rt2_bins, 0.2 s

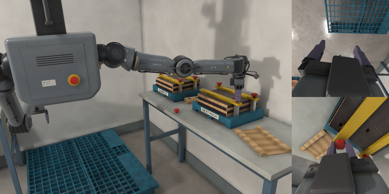R -2 -925 1023, 1 -4 -100, 84 -54 3, 32. L 524 213 847, 0 0 -100, 0 -100 0, 94. Base. Camera -1043 -69 1501, 90 -27 -34, -30 -95 -5

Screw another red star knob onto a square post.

0 128 128 128 134 128 128 193 128 128 128 128 128 128 0 128 128 128
